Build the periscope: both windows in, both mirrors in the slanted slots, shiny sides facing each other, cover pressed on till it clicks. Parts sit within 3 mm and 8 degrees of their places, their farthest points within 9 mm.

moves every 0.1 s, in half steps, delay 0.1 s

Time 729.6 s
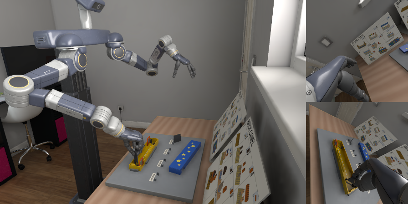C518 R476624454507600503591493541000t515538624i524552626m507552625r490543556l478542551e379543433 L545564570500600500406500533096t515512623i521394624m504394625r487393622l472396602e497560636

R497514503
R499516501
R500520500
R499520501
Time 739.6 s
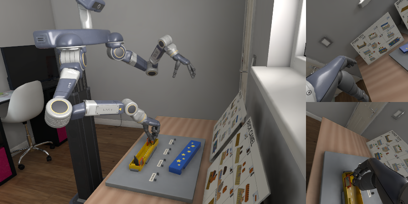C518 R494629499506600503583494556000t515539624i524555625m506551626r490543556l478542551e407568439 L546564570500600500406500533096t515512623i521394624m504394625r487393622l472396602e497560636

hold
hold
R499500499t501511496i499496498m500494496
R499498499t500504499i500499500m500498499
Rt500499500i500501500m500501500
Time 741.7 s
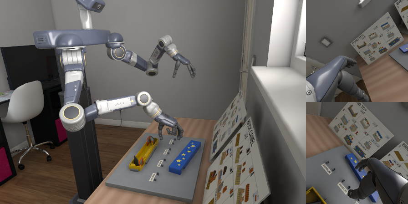C518 R519620477502600501599498488067t515505625i524588625m506588626r490541566l479539560e421576447 L546564570500600500406500533096t515512623i521394624m504394625r487393622l472396602e497560636

R542508460499536501500
R541510462499536501500
R539512466499534501500e547490513
R532518470499528501500e542490511
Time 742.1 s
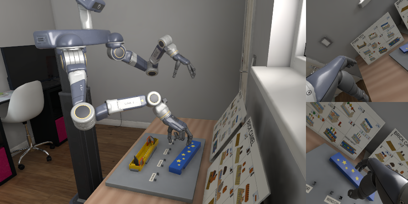C518 R527622470501600500593499464067t515505625i524588625m506588626r490541566l479539560e428577450 L546564570500600500406500533096t515512623i521394624m504394625r487393622l472396602e497560636

R525522474499522501500e533494513
R514526486500514500500
R506522494
R497514500
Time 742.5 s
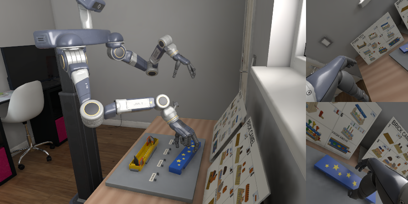C518 R533627464499600500586501449067t515505625i524588625m506588626r490541566l479539560e435575453 L546564570500600500406500533096t515512623i521394624m504394625r487393622l472396602e497560636

R496504501
hold
hold
R500516500t500504500i500495500m500495500
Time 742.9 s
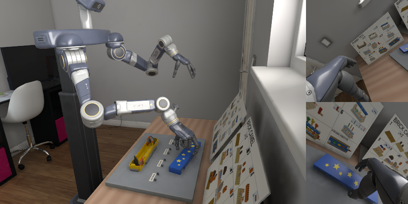C518 R533629464500600500586500449067t515505625i524588625m506588626r490541566l479539560e435576453 L545564570500600500406500533096t515512623i521394624m504394625r487393622l472396602e497560636

R501532501
R500532503i500495500m500495500
R499524501t500503500i500495500m500495500
R497512500t500503500i500495500m500495500
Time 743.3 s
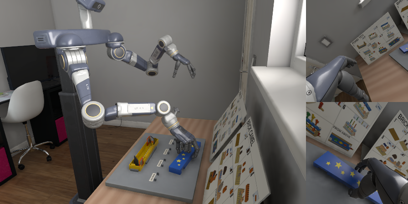C518 R534635465500600500586500449059t515509625i524583625m506583626r490541566l479539560e435578455 L546564570500600500406500533096t515512623i521394624m504394625r487393622l472396602e497560636

Rt499504500i500495500m500495500
Rt499504500i500495500m500494500
Rt500504500i500495500m500494500
Rt500501500i500499500m500499500
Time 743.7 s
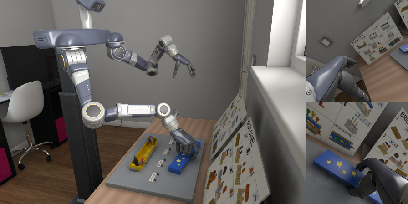C518 R534637465500600500586500449050t515512625i524577625m506577626r490541566l479539560e435578456 L546564570500600500406500533096t515512623i521394624m504394625r487393622l472396602e497560636

Rt501512498i499496499m500496498r500500499l500500499
Rt502524496i499491498m500491496r500500497l500500497
Rt502530494i499487498m500486496
Rt502528494i499486497m500486496r500500497l501500497
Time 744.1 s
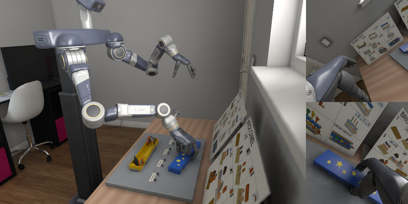C518 R534637465500600500586500449046t515514624i524576625m506576625r490540563l479539557e435578456 L546564570500600500406500533096t515512623i521394624m504394625r487393622l472396602e497560636

Rt502529494i498484497m500484496r500500497
R497496500t502529493l501501498
R499484499r500500497l500500498
R497470500
R487454501r500501497l500500498e497488483
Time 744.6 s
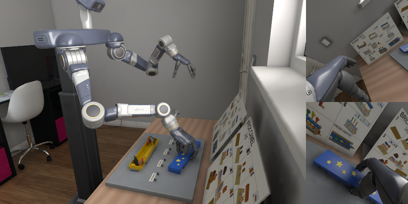C518 R534634465500600500586500449046t515514624i524575625m507575625r490540560l479540554e435578455 L546564570500600500406500533096t515512623i521394624m504394625r487393622l472396602e497560636

R475444506500498500500
R449446511500494500500
R427452514500490500500i499485497r499501498l500501499
R412464517500490500500e429514489
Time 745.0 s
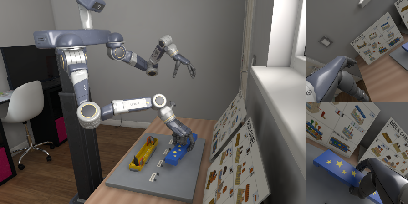C518 R528625466500600500587500450046t515514624i524575625m507575625r490541557l479540552e430577452 L546564570500600500406500533096t515512623i521394624m504394625r487393622l472396602e497560636

R405474522501488501500e422514493
R402484522500488503500r500502499l500501499e417516502
R402490522499488501500e411514507
R405496522501488501500e411506507
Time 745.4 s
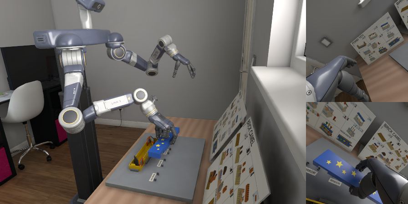C518 R508618470500600500591500458046t515514624i524575625m507575626r490542556l478541551e412581451 L545564570500600500406500533096t515512623i521394624m504394625r487393622l472396602e497560636

R412504520501488501500e415498506
R425510516500490503500e428490502
R443516512500494503500
R467520507501496501500
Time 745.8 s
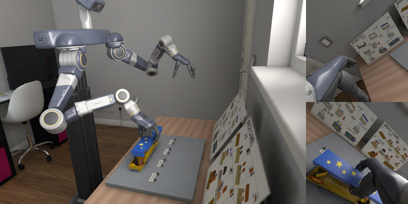C518 R489619474500600500594499466046t515514624i524575625m507575626r490543556l478542551e393581452 L545564570500600500406500533096t515512623i521394624m504394625r487393622l472396602e497560636

R487520504
R496512501
hold
hold
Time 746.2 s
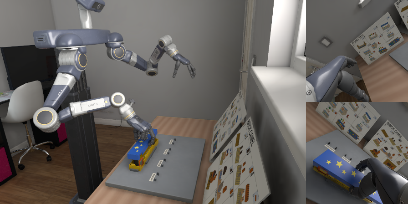C518 R485623475500600500595500467046t515514624i524575625m507575626r490543556l478542551e388580453 L546564570500600500406500533096t515512623i521394624m504394625r487393622l472396602e497560636

hold
R501504501499500499500
R504510501
R501512501
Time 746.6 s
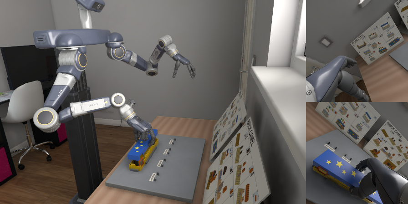C518 R486624475500600500595500467046t515514624i524575625m507575626r490543556l478542551e388580453 L545564570500600500406500533096t515512623i521394624m504394625r487393622l472396602e497560636

R500514500
R497516500
R497514500
R499514501
